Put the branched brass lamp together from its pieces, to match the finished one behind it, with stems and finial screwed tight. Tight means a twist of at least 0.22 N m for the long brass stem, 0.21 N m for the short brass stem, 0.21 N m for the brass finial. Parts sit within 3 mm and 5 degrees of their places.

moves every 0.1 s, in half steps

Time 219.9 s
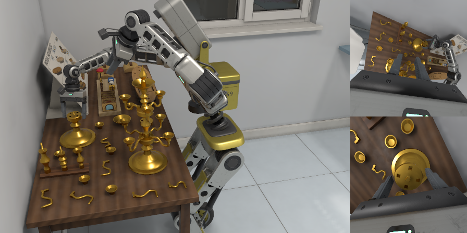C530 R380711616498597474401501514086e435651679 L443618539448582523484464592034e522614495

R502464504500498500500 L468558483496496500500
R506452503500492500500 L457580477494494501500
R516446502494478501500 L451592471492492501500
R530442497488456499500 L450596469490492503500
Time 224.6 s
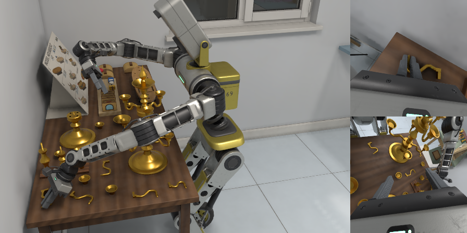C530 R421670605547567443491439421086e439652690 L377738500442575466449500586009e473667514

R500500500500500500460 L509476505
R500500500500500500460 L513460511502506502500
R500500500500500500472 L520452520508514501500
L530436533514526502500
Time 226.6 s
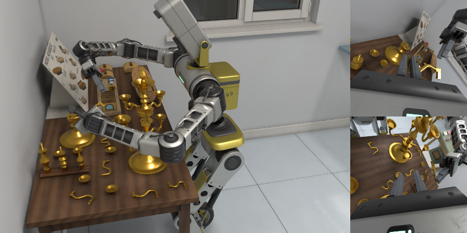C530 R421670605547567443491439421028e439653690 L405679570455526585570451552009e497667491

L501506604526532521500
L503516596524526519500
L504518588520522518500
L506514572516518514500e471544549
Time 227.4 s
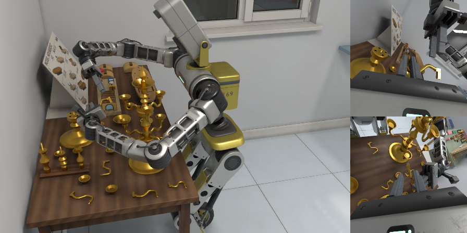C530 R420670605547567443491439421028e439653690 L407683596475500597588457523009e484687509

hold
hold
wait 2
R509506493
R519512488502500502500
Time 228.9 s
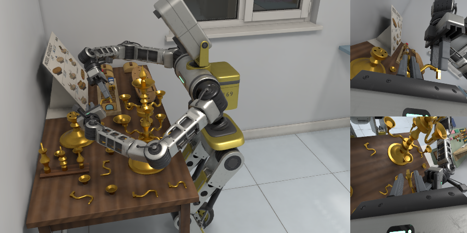C530 R427677600547568444491440420028e439655690 L407683597475500597588457523009e484687510

hold
hold
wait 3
L500498500500500500515
hold
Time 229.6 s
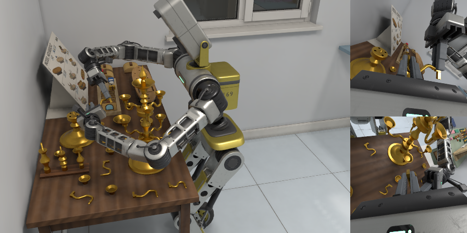C530 R427677600547568444491440420009e439655690 L407683597475500597588457523011e484687510

hold
hold
R491498507504500502500 L503502490
R474492521508504501500 L509502469
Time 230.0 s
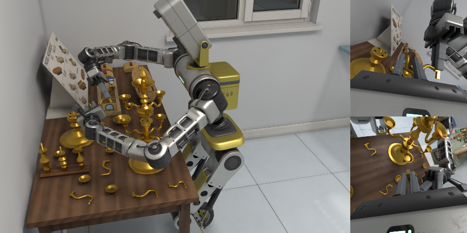C530 R426677600547569445492441420009e439655690 L407683596475500597588457523024e484687509

R449492532519510504500 L511500453
R422496537531518507500 L510500447
R407502534539522510500 L497500438
R407510532542526512500 L475500422
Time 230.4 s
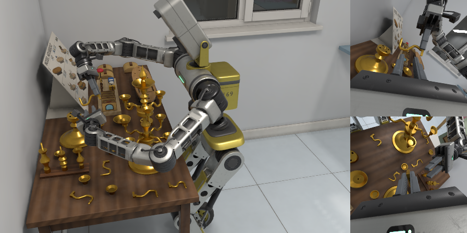C530 R411676607538581455484458411009e437649685 L408683584475500597587457523024e489686504

R411520530542528514500 L459500418
R413528530540528516500 L451500423
R417534529540530518500 L457500436
R419540529538532520500 L470498451
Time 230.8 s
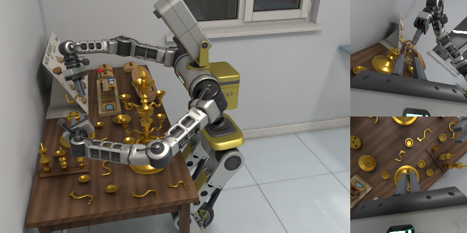C530 R393682614522594475467483407009e435643673 L399683568475500597588457523024e485683507

R420546527535530522500 L485498469
R426552526532528521500 L494500487
R440552521526524517500
R457548515520518516500
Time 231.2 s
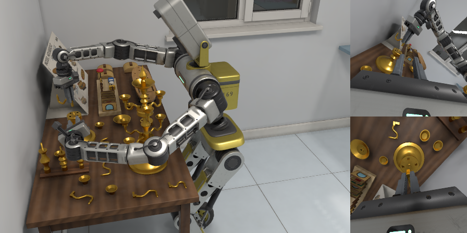C530 R378692619505600495450498413009e434644663 L397683564475500597588457523024e483682508

R473538509511510511500
R486526504505504506500
R496514500
hold
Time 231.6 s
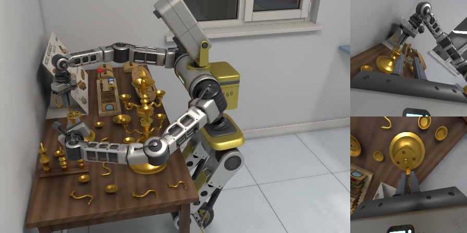C530 R374698620500600500446500416009e434647661 L397683564475500597588457523024e483682508

R500500500
hold
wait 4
R504504498
R506508497
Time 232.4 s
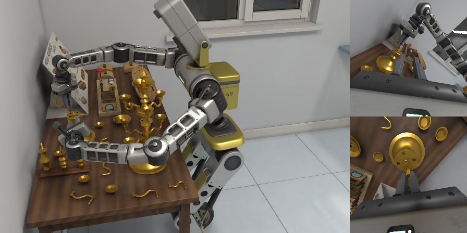C530 R375699620500600500446500416009e434647661 L397683564475500597587457523024e483682508

R504510498
R502510500
R502512500
R500512500
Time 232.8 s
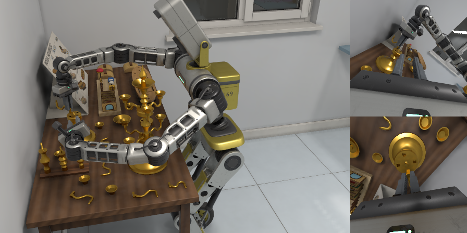C530 R375701620500600500446500416009e433648662 L397683564475500597587457523024e483682508

R500508500
hold
hold
R500512500
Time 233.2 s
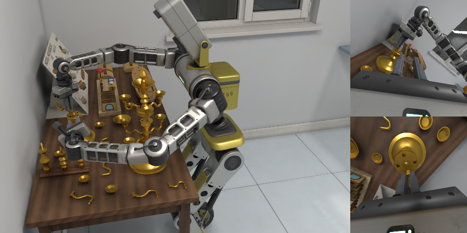C530 R375702620500600500446500416009e433648662 L397683564475500597587457523024e483682508

R500524500
R500520500
hold
hold
hold
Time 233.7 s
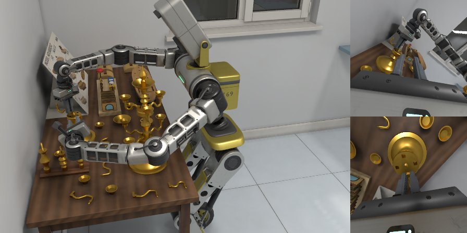C530 R375705620500600500446500416009e433650663 L397683564475500597588457523024e483682508

R500504500500502500519 L498500500500500500509
hold
R500502500500500500500 L500500500
hold
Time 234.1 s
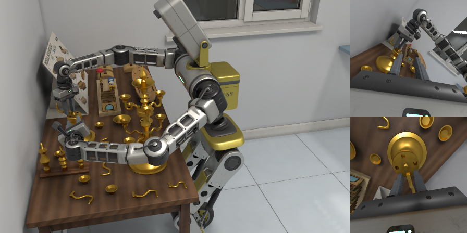C530 R375706620500600500446500416028e433650663 L397683564475500597588457523033e483682508

R500492500 L505508491496500498500
R498480500 L512522477491500495500
R502464498 L520536460481500488500
R510450495498498498500 L525546449468498479500
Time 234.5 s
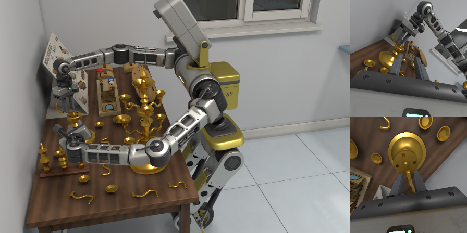C530 R375702620500600500446500416028e433648662 L399687559475508596586455526033e485681505

R529440485489490491500e508468515 L526548445459496474500
R557434470478478484500 L526548447457496473500
R576436457468470479500 L525544449457496473500
R583446453463466478500 L523542449457494473500
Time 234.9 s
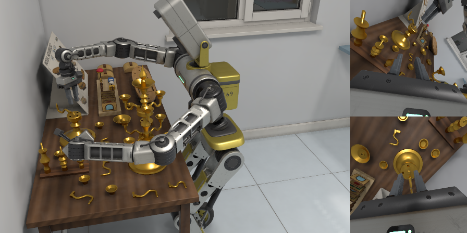C530 R386688614510598486457492410028e435643668 L405697548477542588575450543033e490673498

R583452453459466478500 L523542449457492475500e510452481
R583454453457466479500 L525540449455490475500e510452483
R583454453456468481500 L524538447455488477500
R585454450454470485500 L523538449455488477500
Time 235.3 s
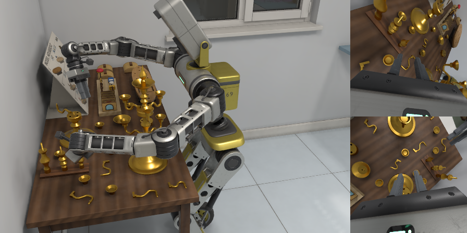C530 R403678604530587462478468408028e435645676 L410706537482571568562455564033e492664494

R585456450454472487500 L522538447455488477500
R583462451458476488500 L524536447455488479500
R569476454467482492500 L524538445456486481500
R550494462477488494500 L524538443454484483500
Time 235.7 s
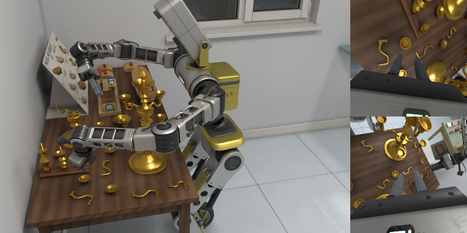C530 R421670594545571446490443418028e436651680 L415714525490592539548470582033e492658494

R530504477 L524542445456486483500
R513502491496498498500 L523544449458486484500
L520544460462488488500
L513542470471490493500
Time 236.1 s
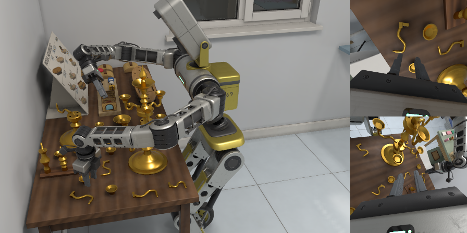C530 R425670591547568443492439421028e435653681 L420723514498600508537493593033e491656495

R498502500 L508536481481494496500
L503526494
L502514500
hold
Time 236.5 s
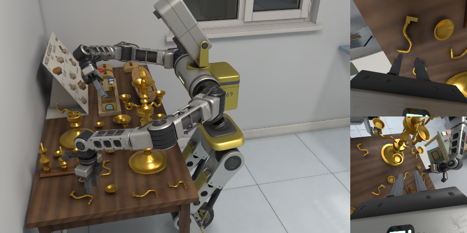C530 R424670591547568443491439421028e435654681 L421729512500600500534500594033e490657495

hold
hold
hold
L490512503500500500488
L481526506
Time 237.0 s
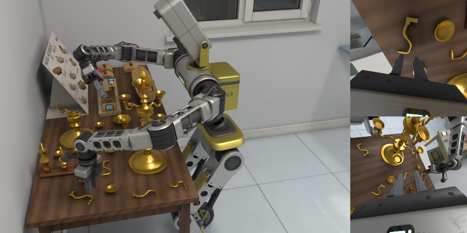C530 R424670591547568443491439421028e435654680 L420731512500600500534500594021e489658496

L477538509
L477542509
L487540506
L496530502
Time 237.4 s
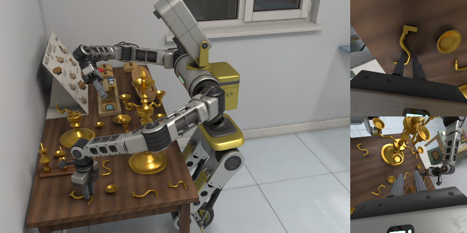C530 R424670591547568443491439421028e435654680 L416739514500600500534500594021e484662500

L500516500
hold
hold
L500500500500498498479
hold
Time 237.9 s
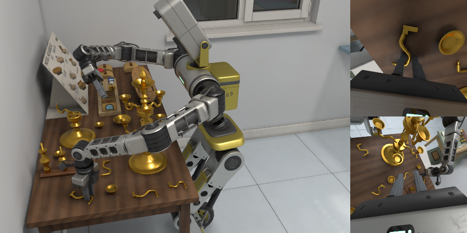C530 R424670591547568443491439421028e435654680 L416740514500600500534500594012e484663501

L500500500500500500500
hold
hold
hold
L500488500
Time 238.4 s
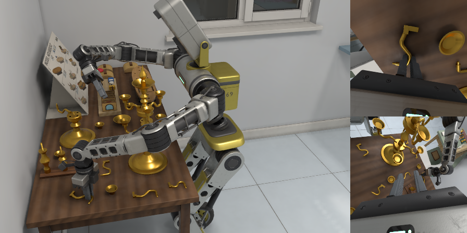C530 R424670591547568443491439421028e435654680 L416740514500600500534500594010e484663501

L500474502
L499458506502506500500
L500448516506516499500
L501438532514538500500
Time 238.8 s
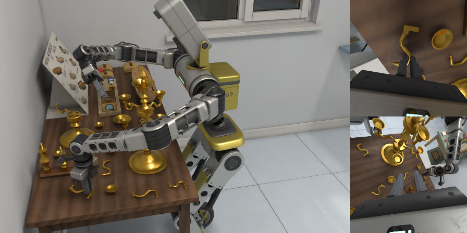C530 R424670591547568443491439421028e435654680 L416732515500600502539498592010e485660500

L501432546522558502500
L502436554527566505500
L502442556527566507500
L502448554527564511500
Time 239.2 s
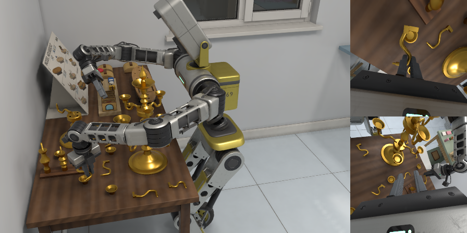C530 R424670591547568443491439421028e435654680 L417719526502598519576486564010e485657499

L502450554528564513500e496494500
L502454554528564515500e494496505
L500456556528564519500e494500505
L502460556529562523500
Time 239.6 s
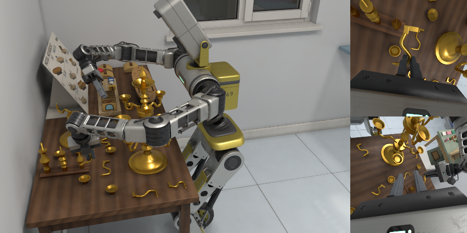C530 R424670591547568443491439421028e435653681 L417709538504593537598488519010e485656500

L502460556529560525500
L502462558529560529500
L503464560530558531500
L503466562530556535500
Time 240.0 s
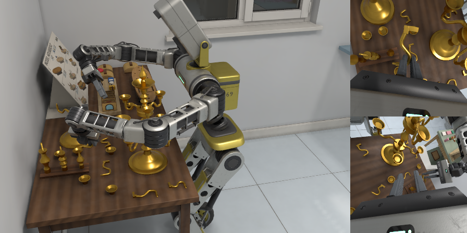C530 R424670591547568443491439421028e435653681 L417701550506584554596510474010e483659501

L501468564530554537500
L501470568530552539500
L502470572531548541500
L502472570529544541500
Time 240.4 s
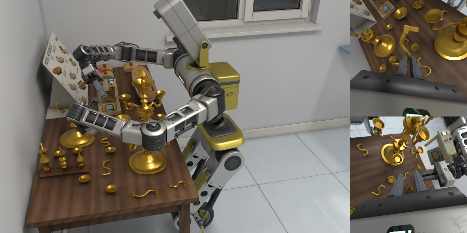C530 R424670591547568443491439421028e435653681 L418694565507572569572544447010e481664503

L503472566526540539500
L502474558522532534500
L501476548517522526500
L501482532510512515500
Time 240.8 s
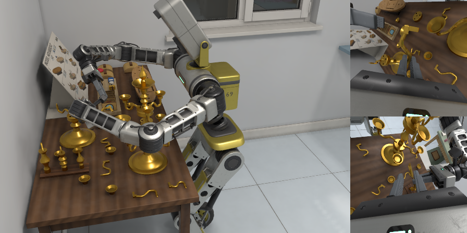C530 R424670591547568443491439421028e435653681 L418688578508562578544568441010e479667507

L502488518505506506500
hold
hold
L500500500
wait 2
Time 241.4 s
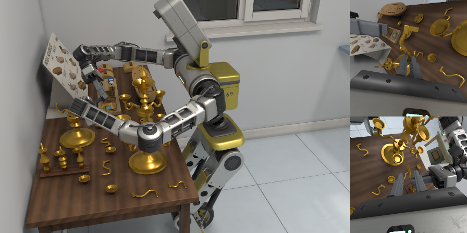C530 R424670591547568443491439421028e435653681 L418687580509561579541570442010e478668508

R509506493
R519512486502500500500
R524520481e500500498
R526524479 Le500492498
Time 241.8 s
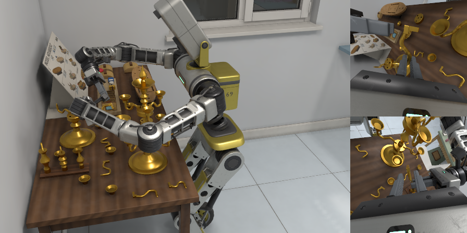C530 R428673588547568444491440420028e435654680 L418687580509561579541570442010e478668508

R522522479
R516518484
R507510491
hold
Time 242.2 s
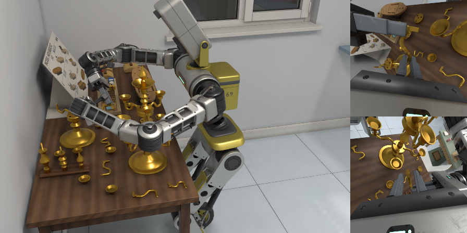C530 R431677585547568444491440420028e435655679 L418687580509561579541570442010e478667508

R500500500
hold
R500500500500498500472
hold
hold
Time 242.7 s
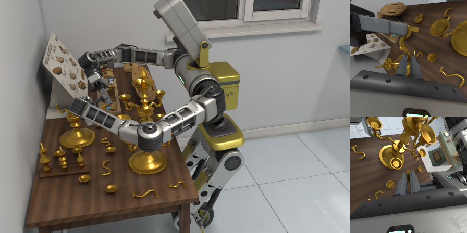C530 R431677585548568444492440420009e435655679 L418687580509561579541570442010e478667508

hold
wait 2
L500500500500500500514
hold
hold
